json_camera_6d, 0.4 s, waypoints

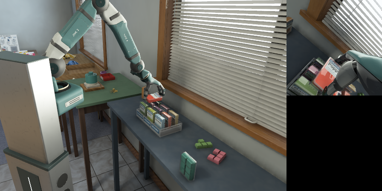R 62 7 1232, -1 91 40, 90 -17 40, 91, tips 15 -11 123, 21 95 126, 4 95 125. Base. Camera 643, 2 -92 -39
{"arm": {"position": [0.062, 0.007, 1.232], "rotation": [-0.431, -0.367, 0.824, 0.902, -0.169, 0.397], "gripper": 0.091, "thumb": [0.015, -0.011, 0.123], "index": [0.021, 0.095, 0.126], "middle": [0.004, 0.095, 0.125]}, "base": [0.000, 0.000, 0.000]}

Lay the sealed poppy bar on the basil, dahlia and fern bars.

{"arm": {"position": [0.053, 0.010, 1.267], "rotation": [-0.478, -0.358, 0.802, 0.879, -0.188, 0.439], "gripper": 0.076, "thumb": [0.015, 0.021, 0.128], "index": [0.021, 0.079, 0.128], "middle": [0.004, 0.077, 0.124]}, "base": [0.000, 0.000, 0.000]}
